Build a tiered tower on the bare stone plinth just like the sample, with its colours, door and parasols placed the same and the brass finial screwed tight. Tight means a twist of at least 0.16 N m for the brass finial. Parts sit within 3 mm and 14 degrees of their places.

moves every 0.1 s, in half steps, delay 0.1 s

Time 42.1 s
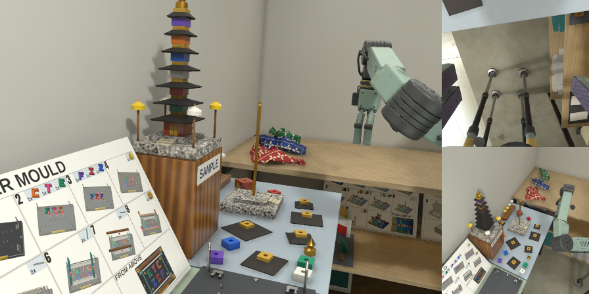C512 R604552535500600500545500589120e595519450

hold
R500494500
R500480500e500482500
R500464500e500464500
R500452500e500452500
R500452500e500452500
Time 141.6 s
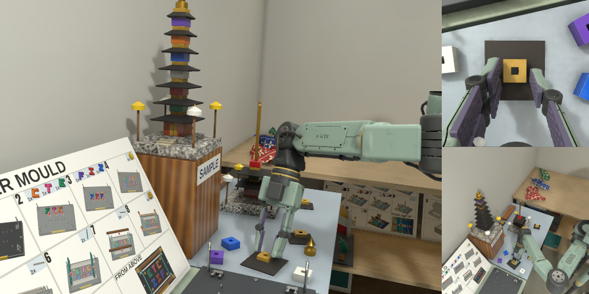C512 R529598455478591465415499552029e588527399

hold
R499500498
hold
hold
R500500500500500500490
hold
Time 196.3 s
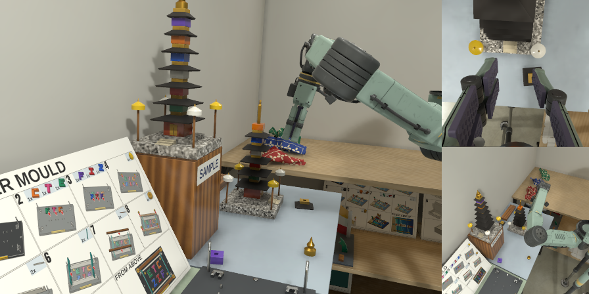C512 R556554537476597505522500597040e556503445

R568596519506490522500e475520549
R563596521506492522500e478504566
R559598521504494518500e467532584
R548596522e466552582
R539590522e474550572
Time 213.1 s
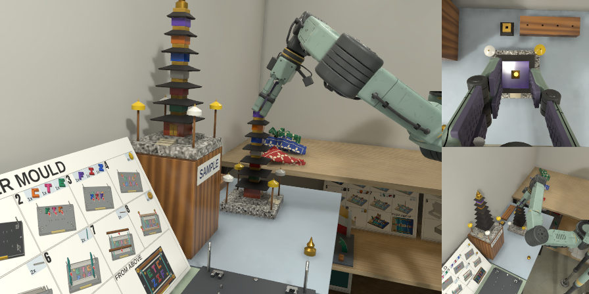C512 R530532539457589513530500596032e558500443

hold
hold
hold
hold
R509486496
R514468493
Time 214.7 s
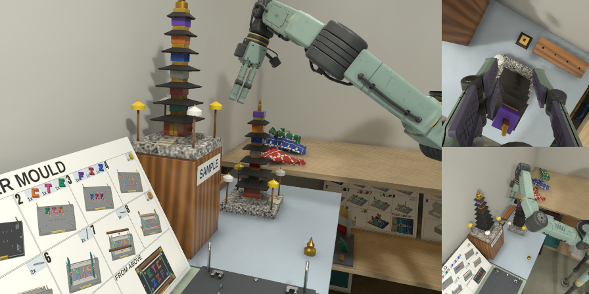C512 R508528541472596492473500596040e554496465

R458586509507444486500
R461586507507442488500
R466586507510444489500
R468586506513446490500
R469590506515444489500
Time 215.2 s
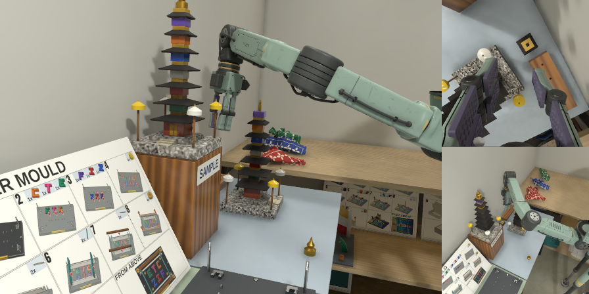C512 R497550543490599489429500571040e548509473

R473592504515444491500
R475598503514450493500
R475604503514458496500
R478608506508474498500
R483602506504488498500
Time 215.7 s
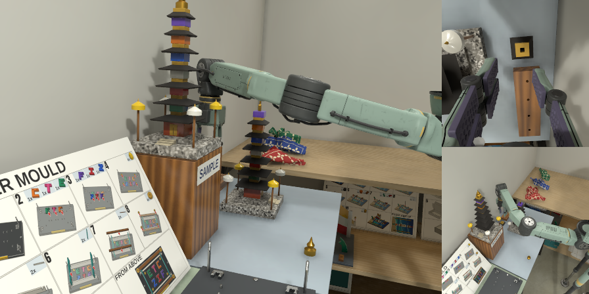C512 R490576544500600499406500533040e544524472

R489574505
R494552501
R497526499501500502500
hold
hold
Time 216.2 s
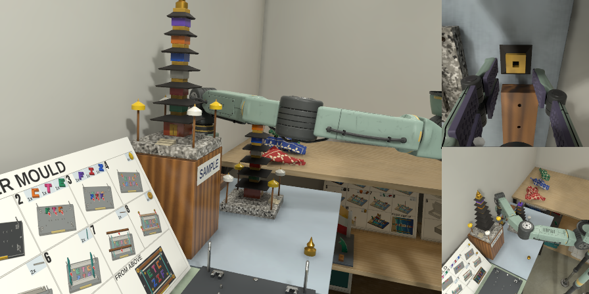C512 R488591544500600500405500530040e543530473

hold
hold
R500514500
R500526500
R502536499
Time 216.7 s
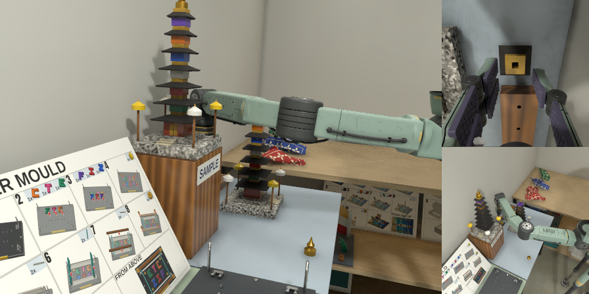C512 R488593544500600500405500530040e543531473

R500536500501502502494
R499528498
R499518498500500500500
hold
R501502502
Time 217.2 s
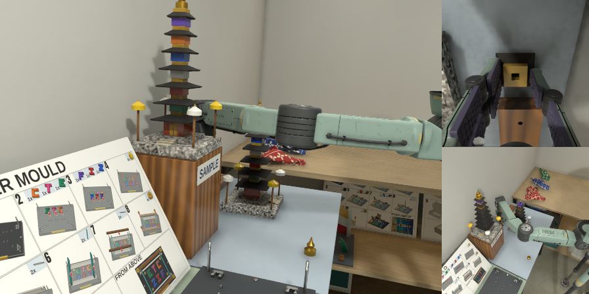C512 R488599544500600500405500531034e543534472

hold
R500500500500500500486
hold
hold
hold
hold
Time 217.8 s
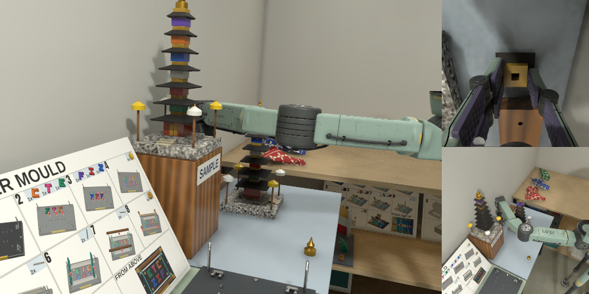C512 R488599544500600500405500531028e543534472

hold
R500500500500500500490
hold
hold
hold
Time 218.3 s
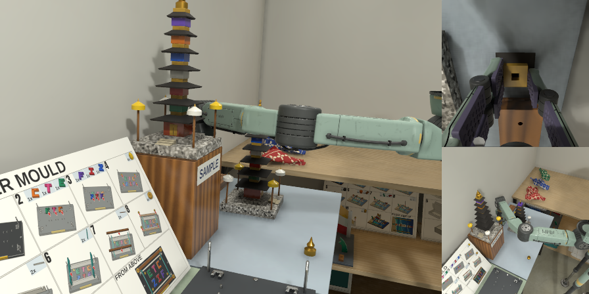C512 R488599544500600500405500531027e543534472

hold
R501480502
R501456502
R502426504
R502404504
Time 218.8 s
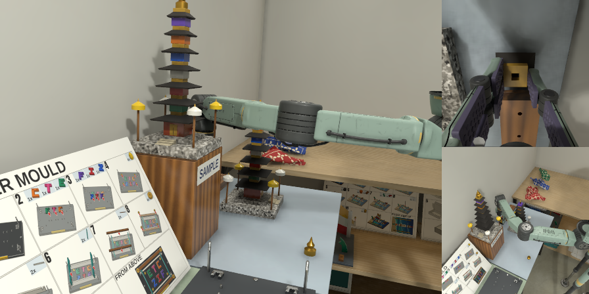C512 R488591545500600500405500531027e543530472

R505388506504500498500
R508384507505500497500
R512380507509500496500
R519382509511500495500
R527382505510498498500
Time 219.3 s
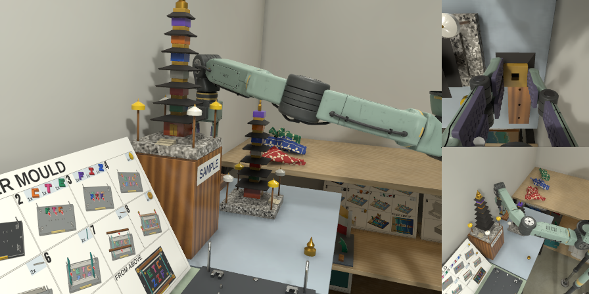C512 R491560547502600507405500531027e546516473

R533384504505498497500
R541386503
R548392499
R559398494496500500500
R568398490492500502500
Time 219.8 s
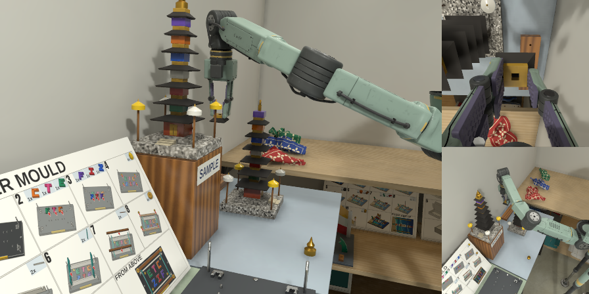C512 R503531546502600508405500530027e551502473

R577412486488500503500
R585424480488500503500
R588448476490500502500
R578474474
R553502482
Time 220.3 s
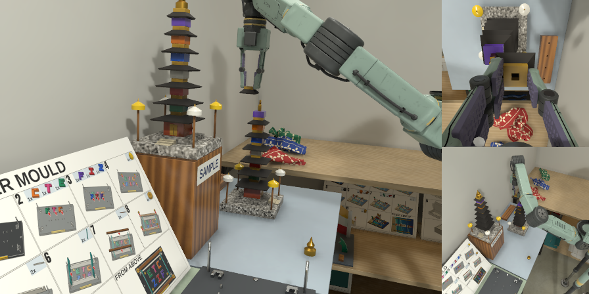C512 R524514541498600500405498530027e558490466

R528520489
R511520495
hold
hold
hold
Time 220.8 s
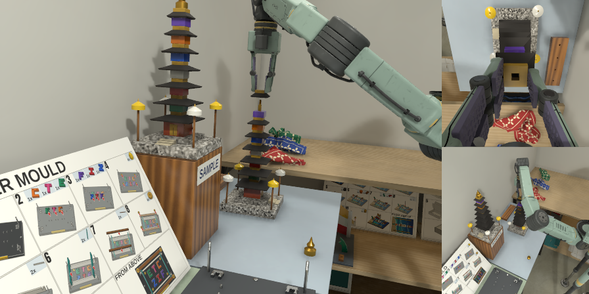C512 R528517540500600500405500530027e558491462

R501510502500498500500
R501518502502498499500
R500524500
R499524498
R500528500
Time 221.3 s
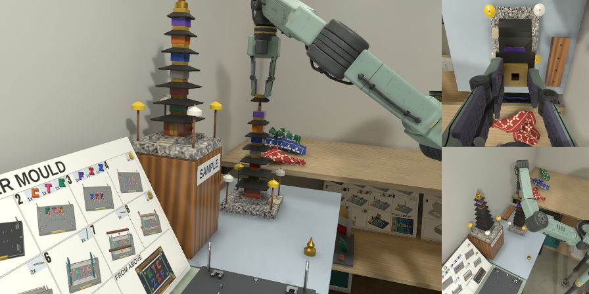C512 R528521540500600501404500529027e557493460

R500528500
R500524500
R500520500
hold
hold
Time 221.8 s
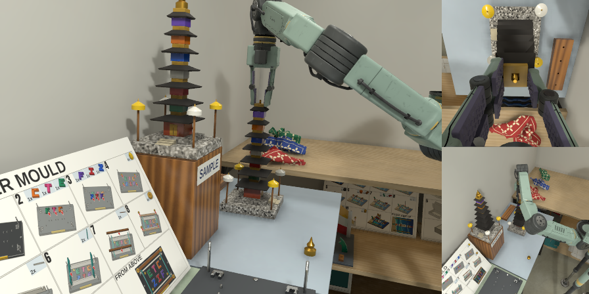C512 R528527540500600501404500529027e556495459

hold
R500502500500500500514
R500502500500500500513
R500500500
hold
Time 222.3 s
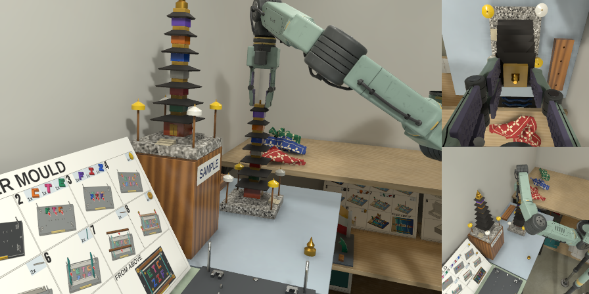C512 R528527540500600501404500529041e556496459

hold
hold
R501488493
R501478479
R504484452500498500500
R508502423500494500503
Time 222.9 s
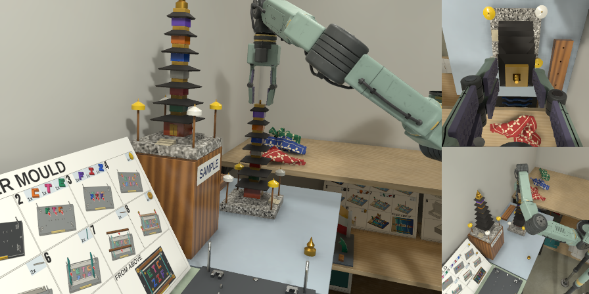C512 R528524537500600501404500529041e557494455

R514524403500480500500
R518540397500468500500
R521550399499456498495
R525554407499450498500
R525558413499448498500
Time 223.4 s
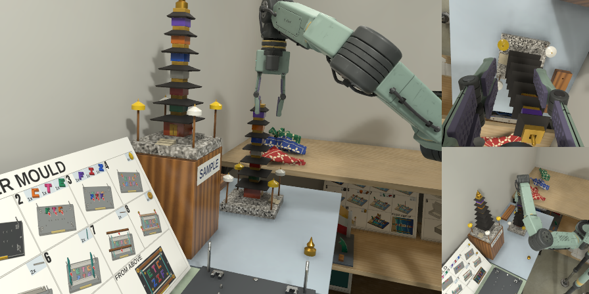C512 R533533512499600501400499503042e567499429

R527560417499448498500
R528564418499448498500
R530566422499448498500
R533570425499448498500
R535574428500448500500
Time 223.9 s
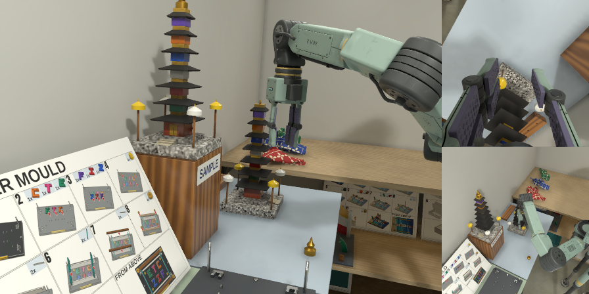C512 R540550490499600501410500456039e583504409

R535574433500448500500
R536578436499448498500
R537584438499448498500
R537588443499452498500
R534592451500462500500
